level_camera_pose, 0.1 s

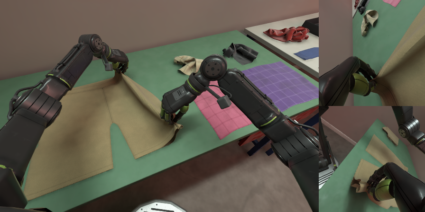R 50 450 302, -1 100 1, -96 -1 -29, 0, tips 16 41 123, 21 56 126, 4 55 125, -13 50 122, -28 52 109. L -195 487 621, -21 95 23, -82 -4 -57, 3, tips 15 -39 123, 22 -57 126, 3 -56 125, -13 -51 121, -27 -53 109. Base. Head 6 51. Camera 1376, 0 78 63, 100 0 0
R512613326499600501404499471000t500500500i500500500m500500500r500500500l500500500 L451622405479595523418496443003t500500500i500500500m500500500r500500500l500500500 B500500500 E500500

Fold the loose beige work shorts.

R512612325498600501404498471000t502513495i499491497m500497499 L451621405479595523418495443000t502486495i499511496m500504498r500499500
